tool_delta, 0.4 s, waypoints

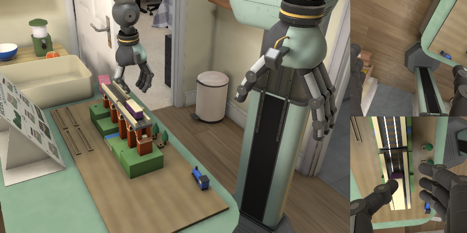R -117 489 959, 5 100 3, 86 -6 51, 30, tips 0 -24 145, 23 23 147, 0 23 147, -23 23 146. L 182 285 490, 0 100 0, -76 0 65, 126, tips 0 76 145, 23 -74 147, 0 -74 147, -23 -74 147. Base. Camera 729, 1 53 85, 100 -2 0

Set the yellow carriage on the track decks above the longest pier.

R644563549501501481499t500500500i500500500m500500500r500500500 L499502499 B500500500
